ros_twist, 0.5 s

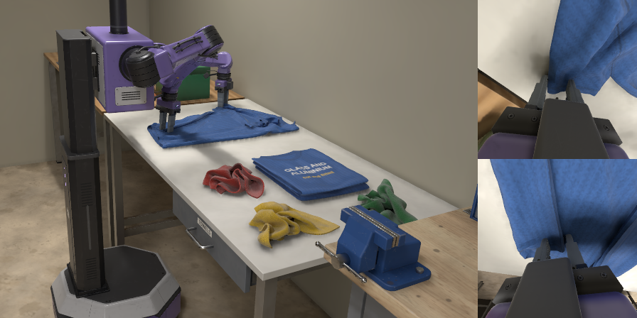R 264 125 820, -9 -1 -100, 48 -88 -3, 34. L 641 408 819, 1 0 -100, -75 -66 0, 39. Base. Camera -389 -1926 1546, 41 84 -37, 91 -42 5

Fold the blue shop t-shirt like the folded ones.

right_twist: {linear: {x: 0.000, y: 0.000, z: -0.002}, angular: {x: 0.00, y: 0.00, z: 0.00}}
right_gripper: {position: 0.034}
left_twist: {linear: {x: 0.001, y: 0.001, z: -0.001}, angular: {x: 0.00, y: 0.00, z: 0.00}}
left_gripper: {position: 0.039}
cmd_vel: {linear: {x: 0.000, y: 0.000}, angular: {z: 0.000}}
